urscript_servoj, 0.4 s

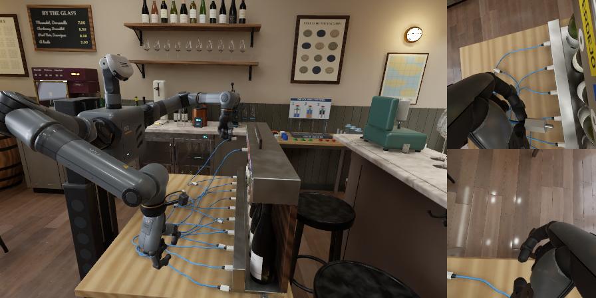R joints 28 117 -55 103 -68 60 -61, 425 -460 179, 34 50 -80, -41 -69 -60, 11, tips 17 27 107, 26 66 109, 6 43 75, -13 41 67. L joints 86 79 -75 90 -70 93 -29, 547 216 331, 26 -59 -77, 45 -63 64, 0, tips 15 -35 108, 24 -52 109, 6 -45 63, -14 -43 56. Torso joints 667. Base. Camera 601 -997 636, -7 96 -28, 100 8 2
servoj([0.4830, 2.0500, -0.9589, 1.8031, -1.1907, 1.0501, -1.0686]) # right
rq_move(225) # right
set_thumb([0.017, 0.027, 0.107]) # right
set_index([0.026, 0.066, 0.109]) # right
set_middle([0.006, 0.043, 0.075]) # right
set_ring([-0.013, 0.041, 0.067]) # right
servoj([1.5009, 1.3871, -1.3155, 1.5750, -1.2251, 1.6314, -0.5127]) # left
rq_move(255) # left
set_thumb([0.015, -0.035, 0.108]) # left
set_index([0.024, -0.052, 0.109]) # left
set_middle([0.006, -0.045, 0.063]) # left
set_ring([-0.014, -0.043, 0.056]) # left
set_torso([0.667])
set_base([0.000, 0.000, 0.0000])

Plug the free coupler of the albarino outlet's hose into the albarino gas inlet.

servoj([0.4836, 2.0551, -0.9597, 1.8067, -1.1874, 1.0488, -1.0698]) # right
rq_move(224) # right
set_index([0.025, 0.066, 0.108]) # right
set_ring([-0.013, 0.041, 0.066]) # right
servoj([1.5246, 1.2636, -1.3608, 1.3681, -1.2106, 1.6434, -0.5403]) # left
rq_move(254) # left
set_thumb([0.018, -0.047, 0.103]) # left
set_index([0.023, -0.042, 0.103]) # left
set_base([0.000, 0.000, -0.0005])
